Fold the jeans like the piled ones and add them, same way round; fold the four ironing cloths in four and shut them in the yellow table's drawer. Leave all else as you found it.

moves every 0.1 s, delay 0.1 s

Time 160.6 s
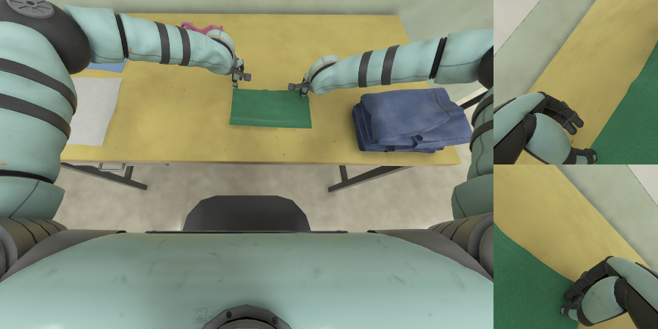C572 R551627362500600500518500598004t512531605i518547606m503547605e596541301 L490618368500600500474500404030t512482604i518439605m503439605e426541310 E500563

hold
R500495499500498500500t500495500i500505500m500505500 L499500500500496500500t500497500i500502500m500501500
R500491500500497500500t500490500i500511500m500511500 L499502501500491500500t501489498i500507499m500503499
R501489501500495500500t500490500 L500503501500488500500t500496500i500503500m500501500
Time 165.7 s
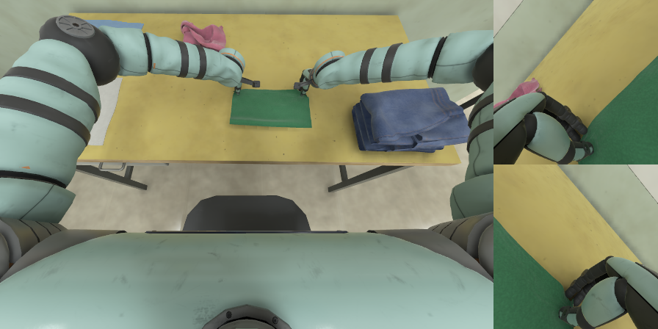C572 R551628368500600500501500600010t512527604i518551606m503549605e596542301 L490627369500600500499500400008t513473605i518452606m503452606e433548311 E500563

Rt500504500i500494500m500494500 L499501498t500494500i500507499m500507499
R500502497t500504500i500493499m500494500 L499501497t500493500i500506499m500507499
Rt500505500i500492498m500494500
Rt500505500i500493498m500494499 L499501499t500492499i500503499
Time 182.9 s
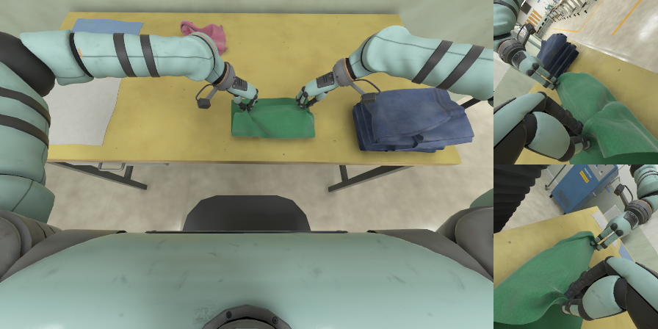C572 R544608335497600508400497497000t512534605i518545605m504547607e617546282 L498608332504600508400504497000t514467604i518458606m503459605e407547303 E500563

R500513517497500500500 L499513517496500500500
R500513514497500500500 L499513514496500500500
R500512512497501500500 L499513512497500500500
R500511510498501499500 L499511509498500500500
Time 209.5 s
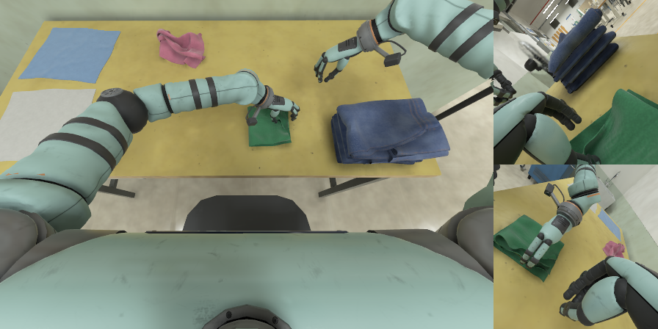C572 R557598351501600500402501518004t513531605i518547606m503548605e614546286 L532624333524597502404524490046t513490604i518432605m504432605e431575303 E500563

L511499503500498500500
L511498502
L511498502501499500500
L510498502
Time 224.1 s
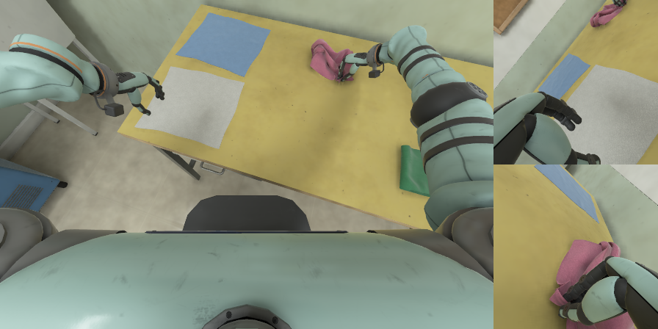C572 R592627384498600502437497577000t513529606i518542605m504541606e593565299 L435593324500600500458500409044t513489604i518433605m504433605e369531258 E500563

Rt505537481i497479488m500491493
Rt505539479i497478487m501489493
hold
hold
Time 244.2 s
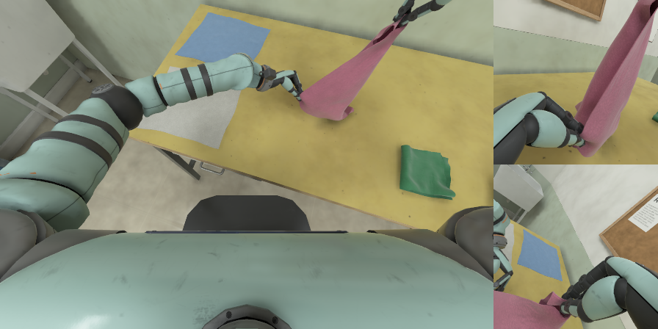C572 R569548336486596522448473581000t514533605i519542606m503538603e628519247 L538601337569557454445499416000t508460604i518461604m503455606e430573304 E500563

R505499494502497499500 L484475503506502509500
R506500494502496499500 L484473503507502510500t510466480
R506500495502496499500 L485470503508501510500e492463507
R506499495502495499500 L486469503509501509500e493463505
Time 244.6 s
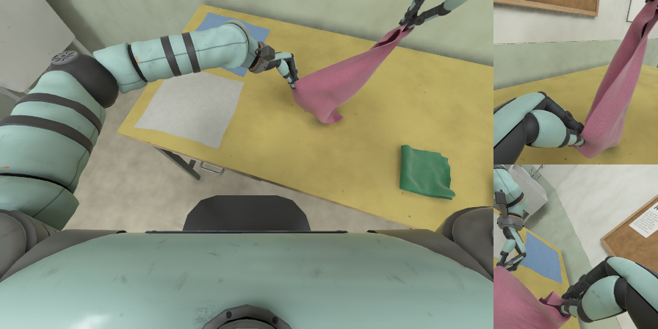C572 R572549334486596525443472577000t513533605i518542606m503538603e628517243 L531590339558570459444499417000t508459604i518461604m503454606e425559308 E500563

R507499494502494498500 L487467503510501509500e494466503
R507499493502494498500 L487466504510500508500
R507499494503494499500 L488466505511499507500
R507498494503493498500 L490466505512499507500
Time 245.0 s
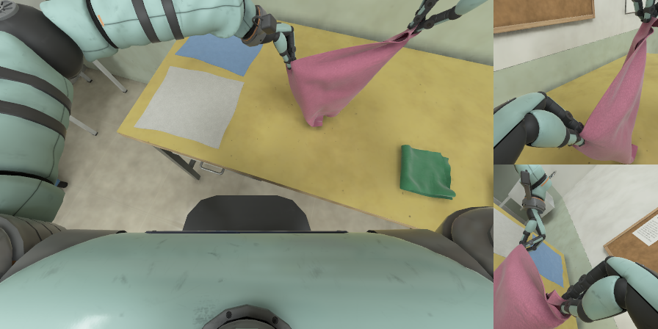C572 R575549332485595527436470571000t513533605i519542606m503538603e628515239 L525576342549582471443505418000t508459604i518461605m503454607e421543309 E500563

R507498494503493498500 L493466504513499507500
R506498494503492498500 L497466503513498507500
R507499494503491497500 L500467502512498507500
R506499494503491497500 L500469502511499506500
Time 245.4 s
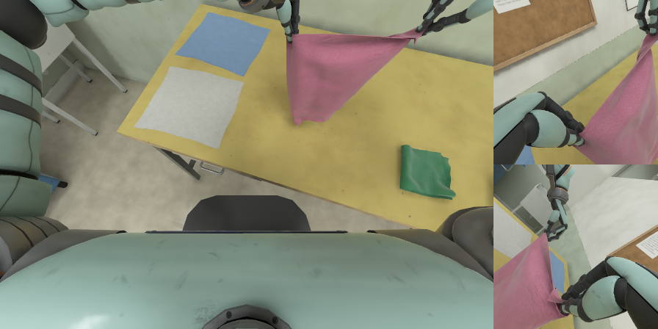C572 R578549330484594530427469561000t513534605i519542606m503538603e627514236 L523562344540591489444514418000t508459604i518461605m503454607e421530308 E500563

R505498495503491497500 L500471502511499505500
R504498495503491497500 L500474502510498505500
R504499495503492497500 L499477502508498504500
L498486501505499502500
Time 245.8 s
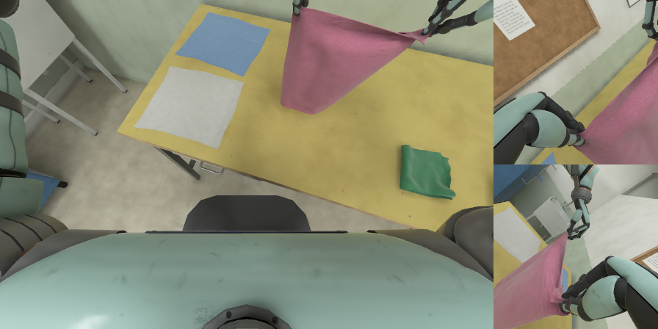C572 R580549328483593532419469549000t514535604i519543606m503538603e627514235 L524551346532595504445522420000t508459604i518461605m503454607e424520307 E500563

R502499498501499498500
R501499498
hold
L497498500
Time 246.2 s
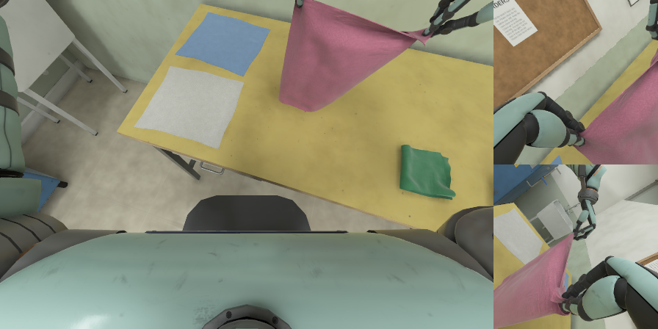C572 R580549328484593534417469547000t514536604i519543606m503538603e627514235 L524549346531595507445524420000t508459604i518460605m503454607e425518307 E500563

R501499499499500499500 L496498500
R499499501 L494498501500500500500 B499500498
R496499503500499499500 L491499503500499500500 B498499495
R494499504500498499500 L488499504 B498498493
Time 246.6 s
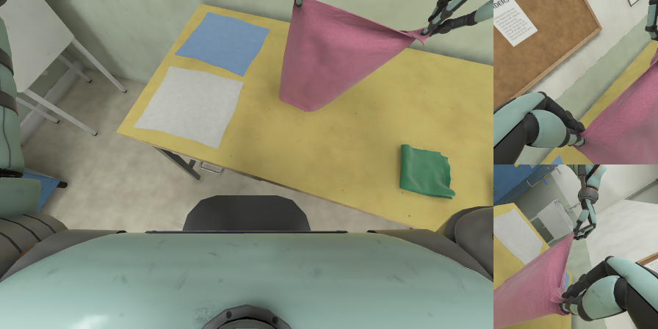C572 R579549329484593533417469546000t514536604i519543606m503538603e627514236 L523549347530595507445524420000t508459604i518460605m503454607e425518306 E500563

R492498506500498499500 L486498504500498500500i496522487 B497498491
R490499509500498499500 L484499506 B496497488
R487499511500497499500 L480499506500498500500 B496497486
R485498512500497499500 L478499507500497499500 B495497484
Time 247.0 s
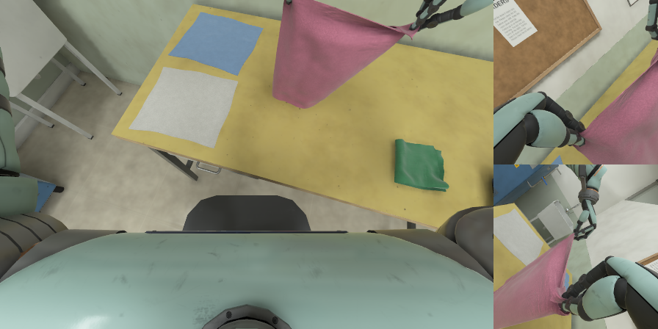C572 R575549333482593532415469543000t514536604i519543606m503538603e628517242 L518549349530595508447524419000t508459604i519460605m503454607e421518305 E500563

R482498514500497499500 L476499508499496499500 B494496482
R480499514500497499500 L474498507499496500500 B493495481
R480499515500496499500e496510530 L473498508500496500500 B493496480
R479499516500496499500e494509531 L471499508500496500500 B493496479
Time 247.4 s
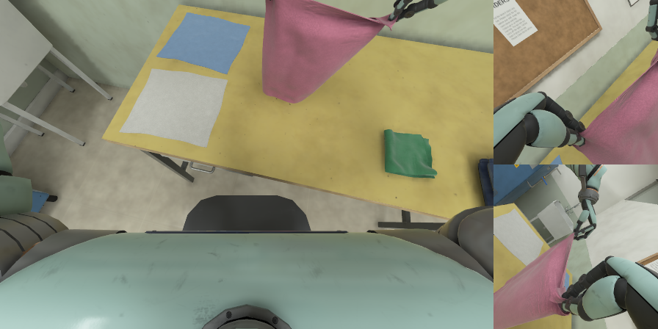C572 R567549340481593531413469539000t514536604i519543606m503538603e628522254 L509548352530595510452524415000t508459604i519460605m503454607e414518303 E500563

R476498516500496499500e492508531 L469499508500496500500 B493495478
R475499516500496499500 L469500508500495500500 B493495477
R476499516501496499500 L470499507500495500500 B493495477
R475499516501496499500 L469499507500496500500 B492495477
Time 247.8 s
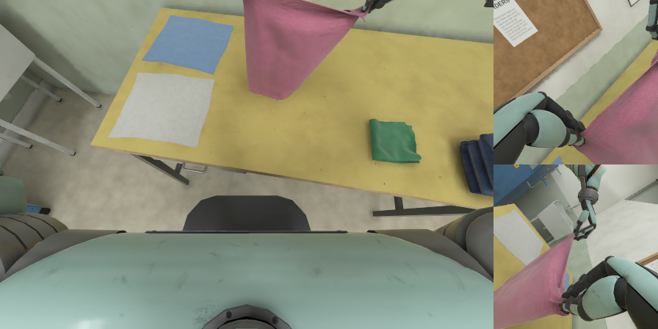C572 R556550347478593529411469533000t514536604i519543606m503538603e624526267 L497549356529595512458524412000t508459604i519460605m503454607e406519300 E500563

R475499515500496499500 L469499506500496500500 B492495478
R476499513500496499500 L470499505500495500500 B493495479
R477498512501496499500 L471499504499496500500 B493496479
R478499512500496499500 L473499504499496500500 B494496480
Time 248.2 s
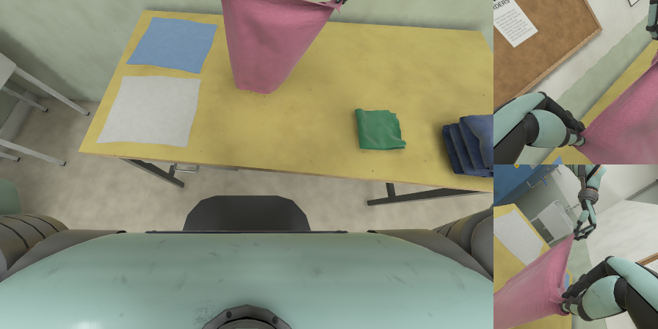C572 R544550354476593528409469526000t514536604i519543606m503538603e618529280 L486549359528595514464524410000t509459604i519459605m503454607e399520296 E500563

R479499511500497499500 L474499503500496500500 B494496482
R482499510501498499500 L476499503500497500500 B495496484
R485498508501498499500 L479499502500497500500 B495497485
R487499506500498499500e488498512 L482499501 B496497487
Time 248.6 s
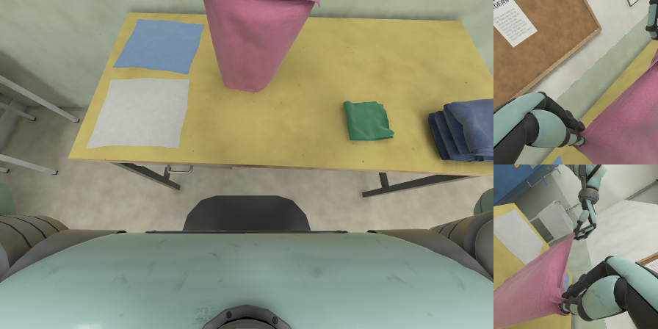C572 R535549359475593527407469521000t514536604i519543606m503538603e612531288 L476549360527595516469524408000t509459604i519459605m503454607e394520292 E500563

R489499505500498499500 L484499501500498499500e493498493 B497498490
R492498504 L487500501e494498494 B497498493
R495499503 L490499501499499500500e496501497 B498499495
R498499500 L494499499 B499499497
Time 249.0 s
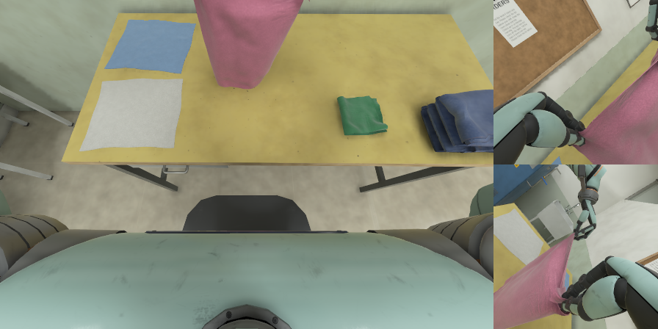C572 R530549361474593526407469519000t514536604i519543606m503538603e608530291 L471549361527595516472524407000t509459604i519459605m503454607e391519289 E500563

R501499500500500499500 L496499499
hold
hold
hold
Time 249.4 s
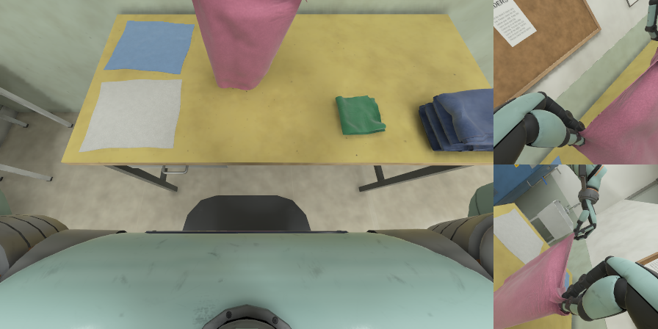C572 R530549361474593526407469519000t514536604i519543606m503538603e607530292 L471549361527595516472523407000t509459604i519460605m503454607e391519289 E500563

hold
hold
R500498498500500500500 L500498498
hold
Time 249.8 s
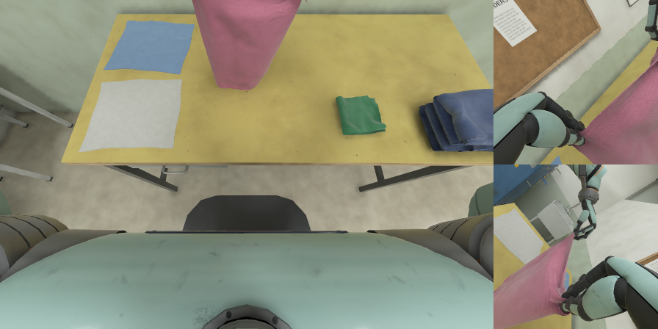C572 R529549361474593526407469519000t514535604i519543606m503538603e607530292 L471549361527595516472523407000t509459604i519460605m503454607e391519289 E500563

L499499499
hold
hold
hold
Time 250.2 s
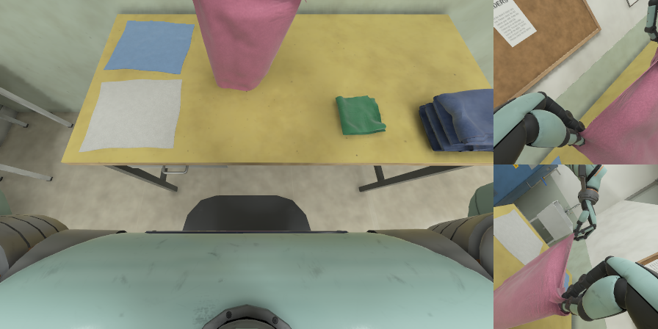C572 R529549361474593526407469518000t514535604i519543606m503538603e607530292 L471549361527595516472523407000t509459604i519460605m503454607e391519289 E500563

hold
R500499499500505500500
R500498499499509500500
R499497499498511500500
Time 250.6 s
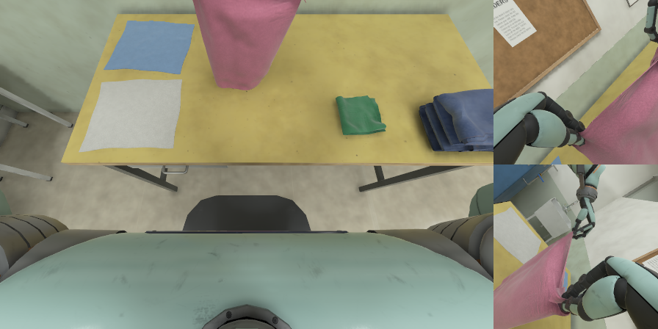C572 R529549361475593527408468523000t514535604i519543606m503538603e607530291 L471549361527595516472523407000t509459604i519460605m503454607e391519289 E500563

R499498498498513501500
R499498498499513501500
R498498499498513501500
R498498499498514501500
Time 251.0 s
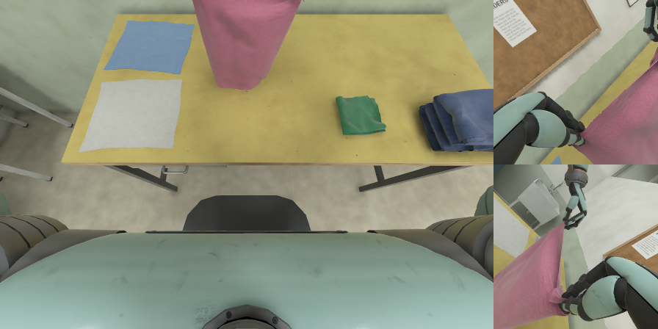C572 R528549361478593528414468540000t514535604i519544606m503538603e609526289 L471549361527595516472523407000t508459604i519460605m503454607e391519289 E500563

R498498499498515501500
R498498499498516501500
R498498498498516501500
R499497498497516501500e495485499
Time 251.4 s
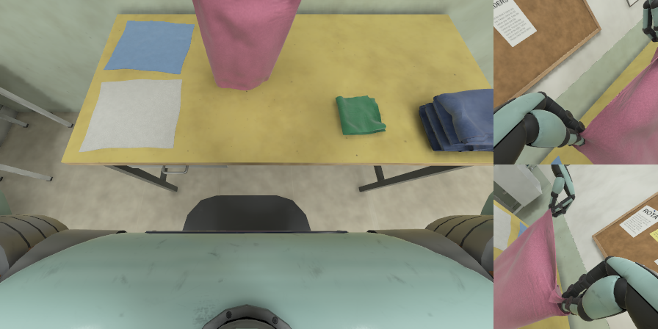C572 R528549361483594530426468560000t514535604i519544606m503537603e609521288 L471549361527595516472523407000t508459604i519460605m503454607e391519289 E500563

R499498499497516501500
R499498499497516501500
R500499499497517501500
R500498499497517501500
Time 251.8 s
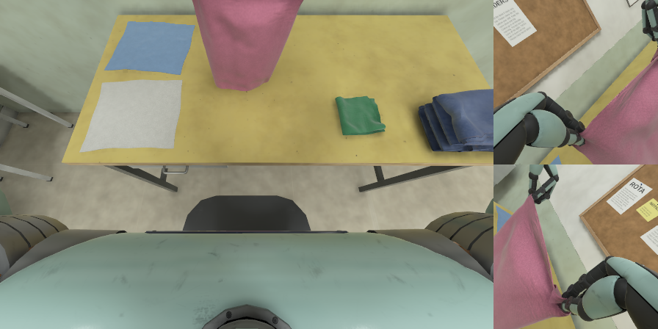C572 R528549362489595528444470577000t514535604i519544606m503537603e607516288 L471549361527595516472523407000t508459604i519460605m503454607e391519289 E500563

R500498499497517501500
R500498498497517500500
R500498498497518501500
R500498499497518501500
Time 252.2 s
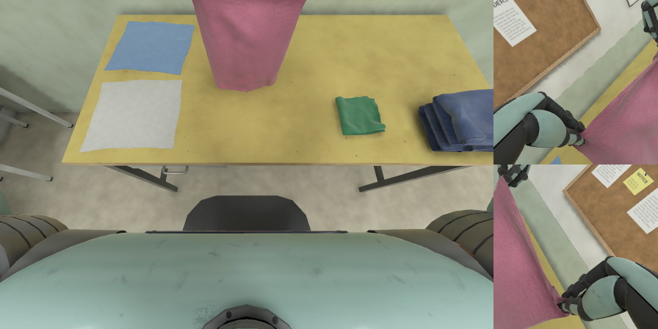C572 R528549361495596526467474591000t514535604i519544606m503537603e603512289 L471549361527595516472523407000t508459604i519460605m503454607e391519289 E500563

R501498499497518501500
R501498499497518501500
R501498499497517501500
R500498499497517501500
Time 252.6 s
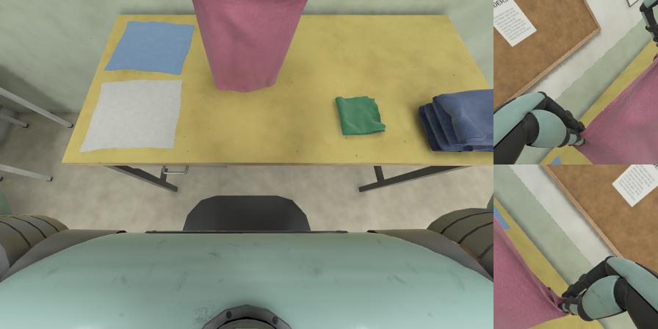C572 R528549361499598522493478597000t514535604i519544606m503537603e597508292 L471549361527595516472523407000t508459604i519460605m503454607e391519289 E500563

R500498499497518501500
R501498499497517501500
R501499499497517501500
R501499499497517502500
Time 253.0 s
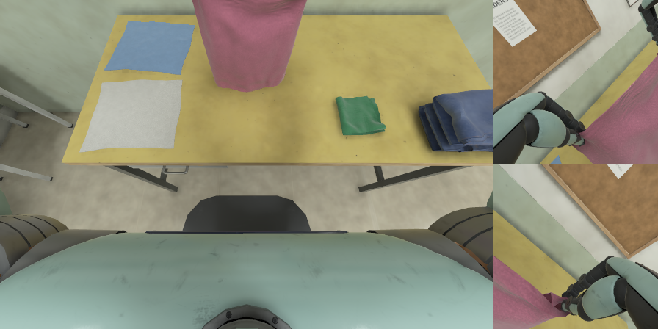C572 R529549361503599517520483597000t514535604i519544606m503537603e590504294 L471549361527595516472523407000t508459604i519460605m503454607e391519289 E500563

R501498499497516502500
R501498499497516501500
R501498499497516501500
R501498499497516502500
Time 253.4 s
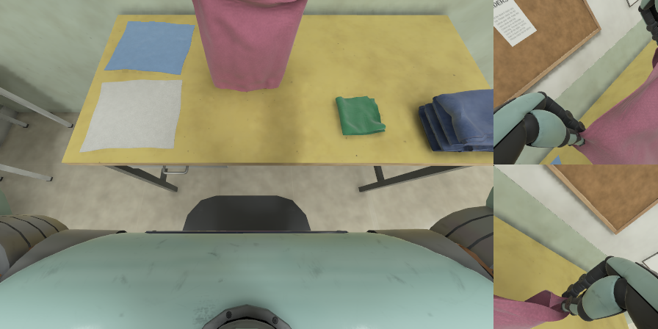C572 R529549361504599511544488589000t514535604i519544606m503536603e582500296 L471549361527595516472523407000t508459604i519460605m503454607e391519289 E500563

R501498499497515502500
R502499499498515501500
R502498499498514501500
R502498499498513502500
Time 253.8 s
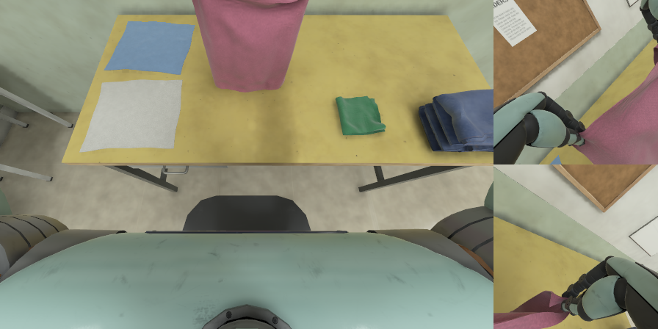C572 R530549361503600506564493577000t514535604i519544606m503536603e575497297 L471549361527595516472523407000t508459604i519460605m503454607e392519289 E500563

R501499499498513502500
R501499500498513501500
R501498499498512501500
R502498499498511501500
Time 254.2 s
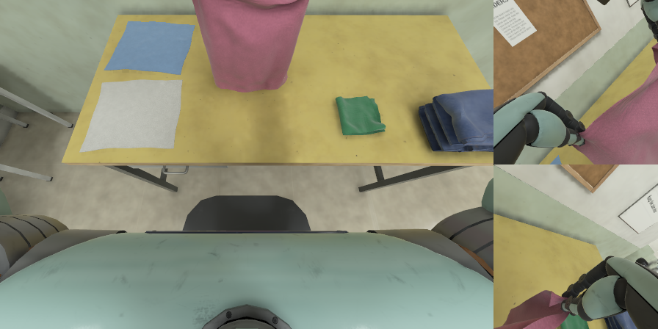C572 R530549362502600502578497563000t514535604i519544606m503536602e569496297 L471549361527595516472523407000t508459604i519460605m503454607e392519289 E500563

R502498499498510501500
R501498499499506501500
hold
R501499498
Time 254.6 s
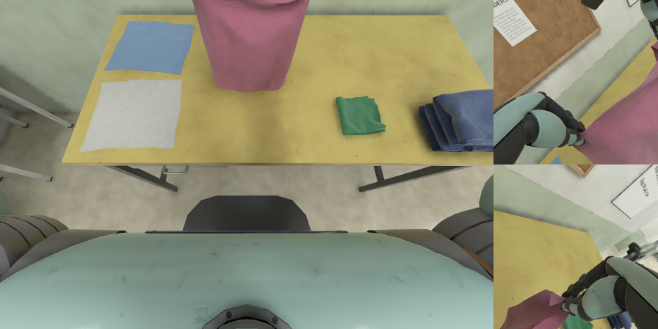C572 R530549362500600500585500553000t514535604i519544606m503536602e564495297 L471549361527595516472523407000t508459604i519460605m503454607e392519289 E500563

hold
hold
hold
hold
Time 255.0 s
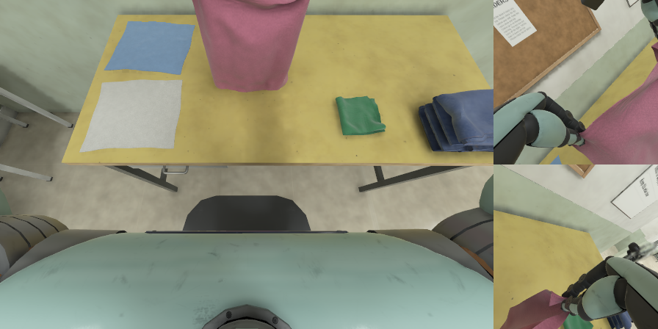C572 R530549362500600500585500553000t514535604i519544606m503536602e564495297 L471549361527595516472523407000t508459604i519460605m503454607e392519289 E500563

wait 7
R503499506 L501499507
R504499514 L502499515
R504499518 L502499518
R505500520 L502499520
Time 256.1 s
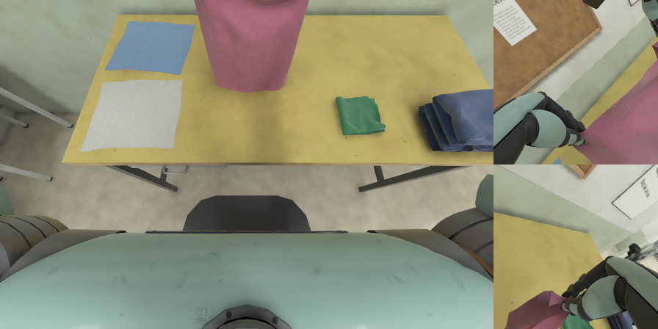C572 R531549366500600500585500553000t514535604i519544606m503536602e563497299 L471549366527595515472523407000t508459604i519460605m503454607e393520291 E500563

R505500520 L502499521
R504500520 L502500521
R503500521 L502501521
R504502521 L501502521
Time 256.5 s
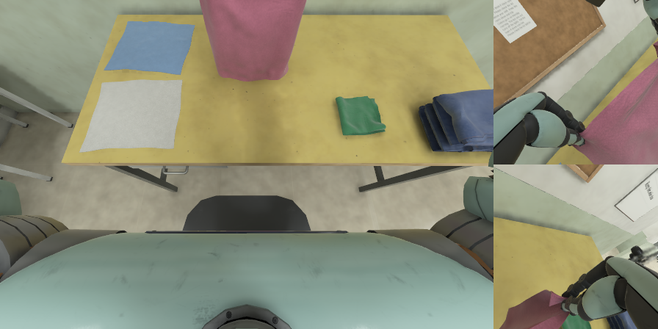C572 R532550376500600499585500553000t514535604i519544606m503536602e559503302 L471550376527595515472523407000t508459604i519460605m503454607e398522296 E500563

R503508517 L500507518
R501513509 L499513511
R497517496 L497517497
R495519486 L494518486
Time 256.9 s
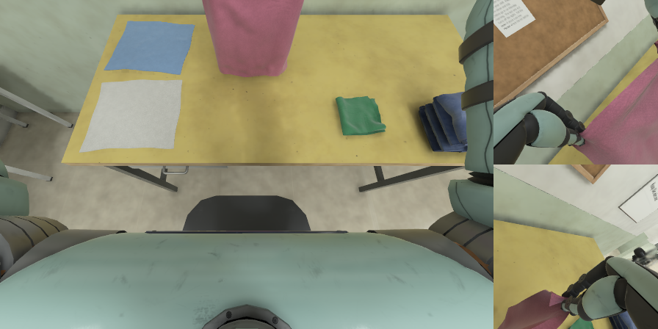C572 R533555382500600500585500553000t514535604i519544606m503536602e554510305 L471555382527595515472523407000t508459604i519460605m503454607e403526299 E500563

R494519480 L493519480
R494519478 L494519478
R496518478499502500500 L495519478
R496518478498503501500 L495518477
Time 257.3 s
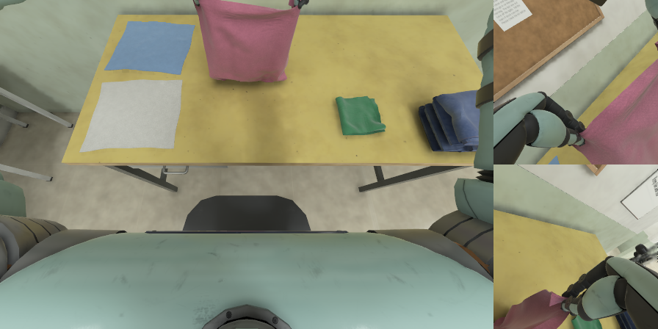C572 R530564374501600500585499553000t514535604i519544606m503536602e559509305 L468564374527595516472524407000t508459604i519460605m503454607e396529296 E500563

R496517477497503501500 L496516476
R497516475496503500500 L496516476
R497515475496503500500 L497516476
R498516476496504500500 L498516476e491503492
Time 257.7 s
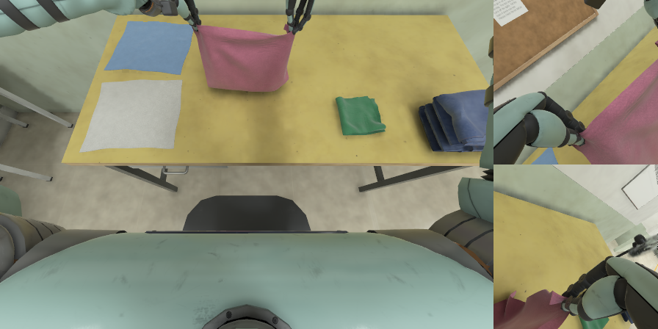C572 R528572364500600496587502549000t514536604i519544606m503536602e560508304 L466572364527595516472524407000t508459604i519460605m503454607e389532290 E500563

R499517478496504500500 L499517476e492506493
R499517479496504500500e496501500 L499517477e492509493
R500517479496504500500 L499517479e492509493
R500516479497503499500 L499516479
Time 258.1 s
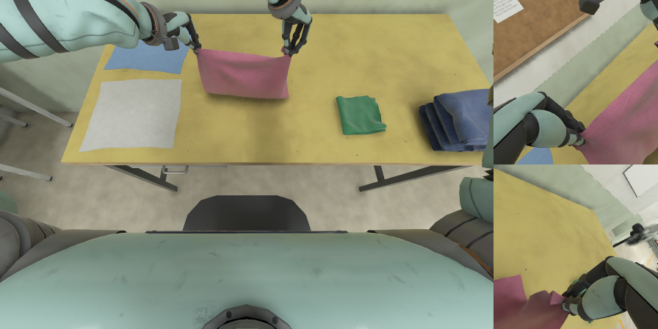C572 R527580354500600491590504544000t514536604i519544606m503536602e560507304 L465580354527595516472524407000t508459604i519460605m503454607e385534286 E500563

R500516480497504499500 L500516479
R500515481496504500500 L500516480
R500515482496504500500 L500516482
R500515483496504500500 L501515482
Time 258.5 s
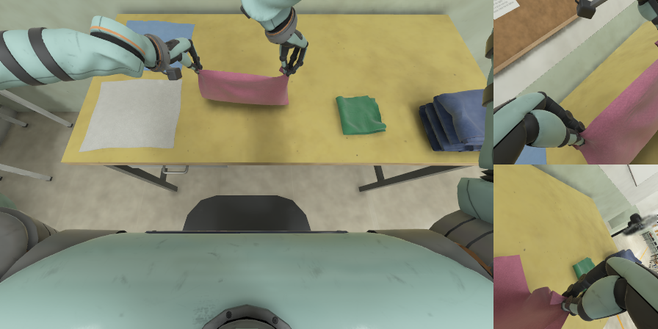C572 R527588346500599485592505538000t514536604i519544606m503536602e559508305 L465588346527595516472524407000t508459604i519460605m503454607e382539283 E500563

R501515483496504499500 L501514483
R501514484497504499500 L501513484
R501512486497503500500 L500512485
R501510488497503500500 L501511487
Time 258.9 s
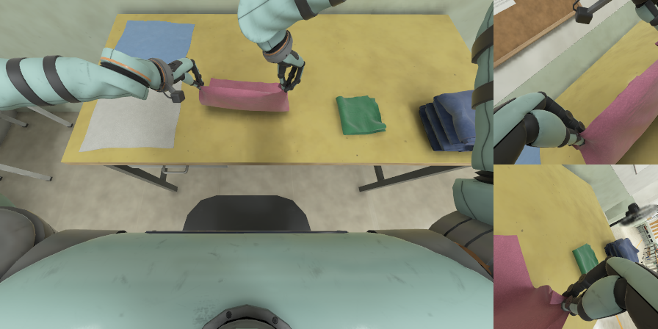C572 R526595339500598480594506532000t514536604i519544606m503536602e557510306 L465595339527595516472524407000t508459604i519460605m503454607e380543281 E500563

R501506492498502500500 L501506492
hold
hold
hold
